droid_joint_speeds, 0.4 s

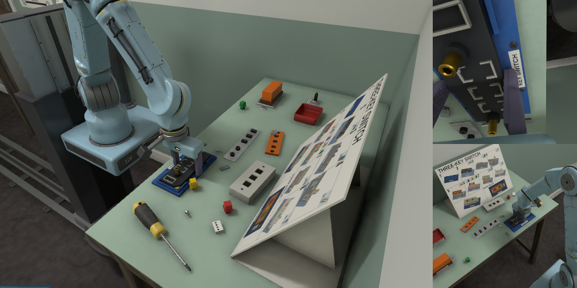R joints 27 23 18 124 -23 41 -100, 453 -81 22, 0 0 -100, -100 1 0, 64. Torso joints 437. Camera 856 -500 513, -44 67 -61, 84 54 -2

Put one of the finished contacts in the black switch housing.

[0.02, -0.15, 0.06, -0.06, 0.02, 0.24, -0.10, 0.11, 0.000]
